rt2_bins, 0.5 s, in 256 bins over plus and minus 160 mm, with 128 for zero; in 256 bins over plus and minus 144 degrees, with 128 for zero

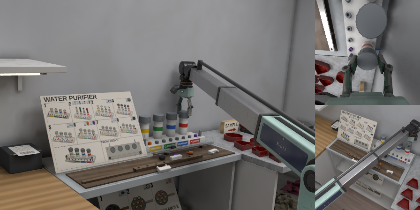R 992 -351 144, 0 0 -100, 99 12 0, 54. Base. Camera -327 943 495, 75 -64 -17, -64 -77 6

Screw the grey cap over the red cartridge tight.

0 128 128 129 128 128 142 71 128 128 128
